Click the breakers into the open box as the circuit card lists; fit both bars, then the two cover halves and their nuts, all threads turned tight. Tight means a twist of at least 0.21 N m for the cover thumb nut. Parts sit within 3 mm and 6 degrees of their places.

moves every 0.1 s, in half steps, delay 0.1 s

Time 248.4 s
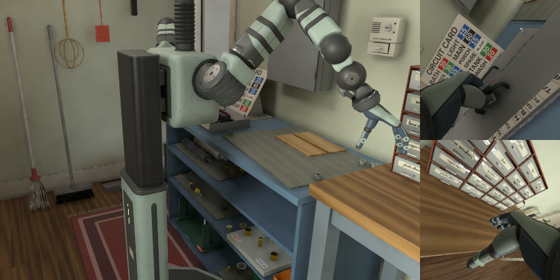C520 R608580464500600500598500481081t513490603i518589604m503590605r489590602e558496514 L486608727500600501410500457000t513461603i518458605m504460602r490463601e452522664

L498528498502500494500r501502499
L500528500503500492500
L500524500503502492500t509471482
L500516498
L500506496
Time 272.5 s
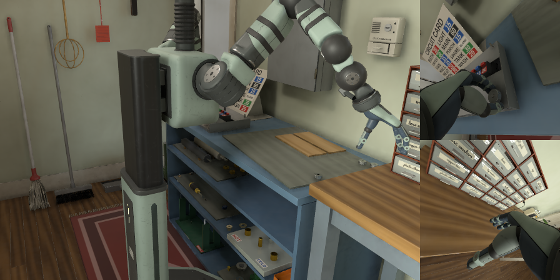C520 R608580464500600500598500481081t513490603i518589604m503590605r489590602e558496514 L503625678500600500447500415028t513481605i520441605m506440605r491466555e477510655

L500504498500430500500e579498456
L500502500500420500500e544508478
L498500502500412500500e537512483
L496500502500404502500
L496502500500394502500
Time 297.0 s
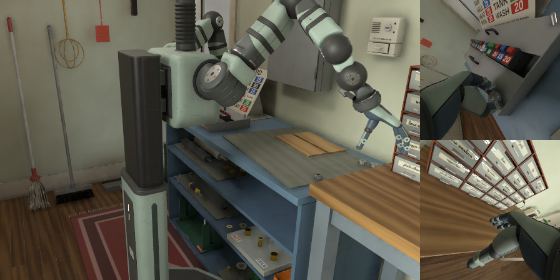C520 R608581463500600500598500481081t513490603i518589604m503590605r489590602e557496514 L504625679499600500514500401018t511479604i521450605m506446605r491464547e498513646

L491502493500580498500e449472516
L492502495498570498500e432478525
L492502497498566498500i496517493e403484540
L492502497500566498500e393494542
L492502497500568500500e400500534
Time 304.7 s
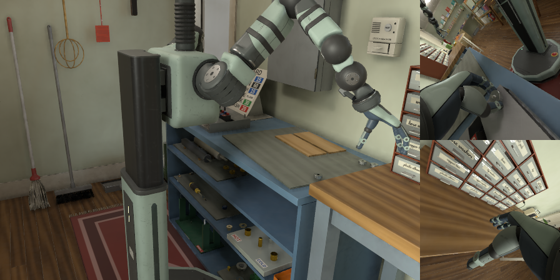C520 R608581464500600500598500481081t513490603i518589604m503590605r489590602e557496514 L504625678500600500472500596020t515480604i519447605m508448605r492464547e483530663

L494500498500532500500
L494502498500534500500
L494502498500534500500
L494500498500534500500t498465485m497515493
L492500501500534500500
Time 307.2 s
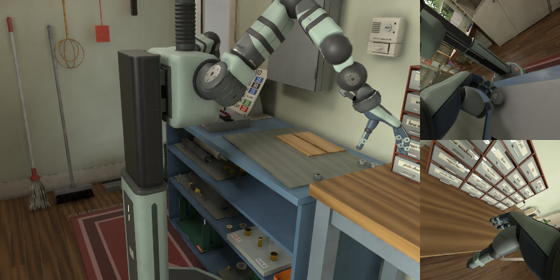C520 R608581463500600500598500480081t513490603i518589604m503590605r489590602e557496514 L504625677501600499543500590009t502471601i521446605m504452604r492464546e499535656

Lt511508502i500499500m500496501
Lt508503500i500499500
Lt506504500i500496500m499495500
Lt504506500i499492500m500489500r500501503
Lt501509500i499490499m501485499r500502505
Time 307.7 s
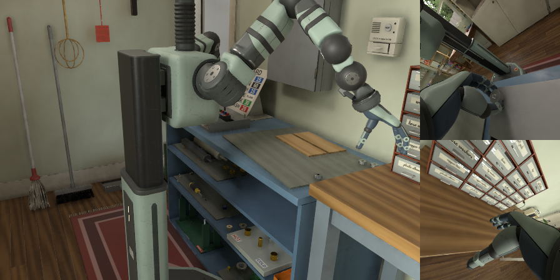C520 R608581464500600500598500481081t513490603i518589604m503590605r489590602e557496514 L503625678500600500543500590025t515482604i522443606m504446605r492464546e499535656

Lt497506501i499492500m501488500r500502507
Lt496502500i499496500m501495500
Lr500500504
hold
hold
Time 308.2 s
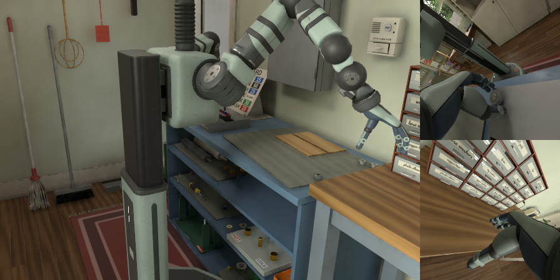C520 R608581464500600500598500481081t513490603i518589604m503590605r489590602e557496514 L503625678500600500543500590042t513488604i520433605m505433605r492466555e499535656

L498500498r500500501
L498496498
L500490498
L500480498
L498478498
L498488498
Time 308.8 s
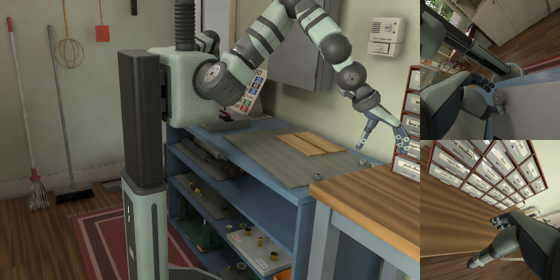C520 R608581464500600500598500481081t513490603i518589604m503590605r489590602e557496514 L504622678500600500543500590042t513488604i520433605m505433605r492466555e498532656

L498498498
hold
hold
L515502487500494500500
L532502471500488500500
L553502454500482500500
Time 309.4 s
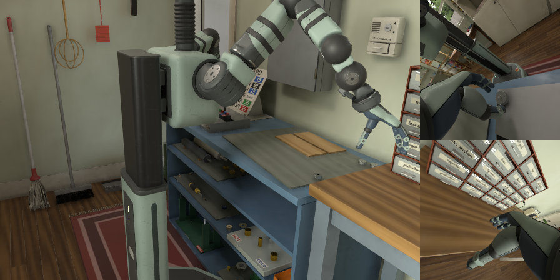C520 R608580464500600500598500481081t513490603i518589604m503590605r489590602e557496514 L506621676500600500540500592042t513488604i520433605m505433605r492466555e499531655

L574502440500474500500
L585502427500470500500
L588502419500468500500
L585502411500466500500
L579504406500466500500
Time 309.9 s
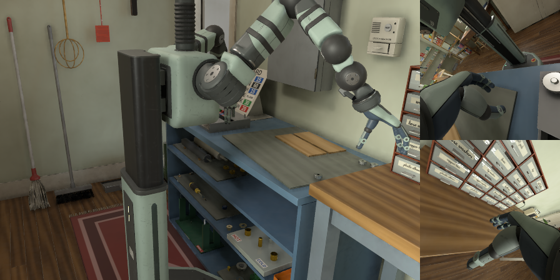C520 R608581463500600500598500481081t513490603i518589604m503590605r489590602e557496514 L525621660500600500518500598042t513488604i520433605m505433605r492466555e504528650

L572504400500466498500
L570504396500466498500
L566504395498466498500
L564504395498466500500
L562504393500464500500
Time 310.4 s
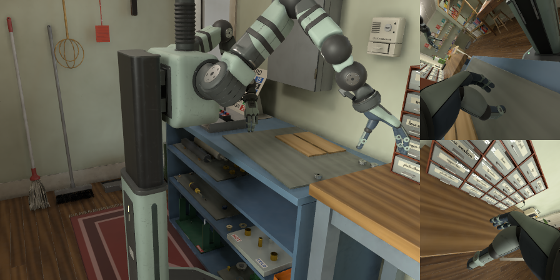C520 R608581463500600500598500481081t513490603i518589604m503590605r489590602e557496514 L546622632501600500485500599042t513488604i520433605m505433605r492466555e512522639

L558504393500466498500
L558504391500466498500
L558504391500466500500
L558504389500466500500e522492442
L558504391500466500500
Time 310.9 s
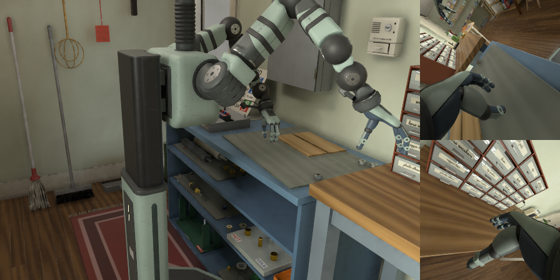C520 R608581463500600500598500481081t513490603i518589604m503590605r489590602e557496514 L563623602501600501453500588042t513488604i520433605m505433605r492466555e519519623

L558504391500464498500e518502446
L556504393500466498500e515512465
L556504393500466498500e518522469
L558504395500466500500e522536468
L556508397500466500500e526552468
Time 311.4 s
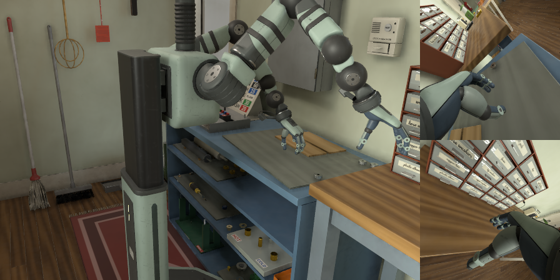C520 R608581463500600500598500481081t513490603i518589604m503590605r489590602e557496514 L582625569501600501425500566042t513488604i520433605m505433605r492466555e527526609

L555510403500468500500e525564464
L544514418502472500500e521564456
L533518437502478500500e515558455
L521520460500486498500e507542467
L510520479500492498500e505536484
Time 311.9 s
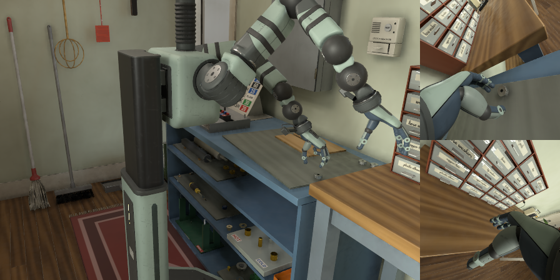C520 R608581463500600500598500481081t513490603i518589604m503590605r489590602e557496514 L595628546500600501410499545042t513488604i520433605m505433605r492466555e532543598

L504512494e504524496
hold
hold
hold
hold
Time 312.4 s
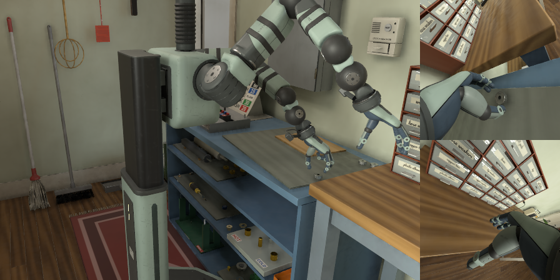C520 R608581463500600500598500481081t513490603i518589604m503590605r489590602e557496514 L596630544500600501409500542042t513488604i520433605m505433605r492466555e532546598

hold
hold
L498500504
hold
hold
L496500500
